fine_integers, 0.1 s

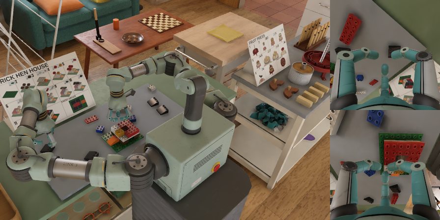R 474 -16 933, -1 -2 -100, -86 50 0, 15, tips 0 -18 133, 12 8 132, -12 8 132. L 532 317 950, 0 0 -100, 43 90 -1, 32, tips 0 24 132, 21 -12 132, -20 -12 132. Base. Camera -456 632 1965, 53 -54 -65, -68 -73 6
47392,-1599,93304,15568,-27135,157,1529,0,-1763,13285,1239,773,13247,-1226,812,13244,53225,31684,95050,-6855,-30655,81,3176,0,2426,13249,2090,-1185,13243,-2018,-1176,13227,0,0,0

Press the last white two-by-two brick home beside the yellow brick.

50138,-7791,93777,15722,-27128,121,3274,0,-2467,13372,2071,1326,13264,-2056,1288,13260,53246,31661,95037,-6856,-30649,58,3185,0,2419,13249,2029,-1210,13256,-2032,-1175,13220,-6,-5,3
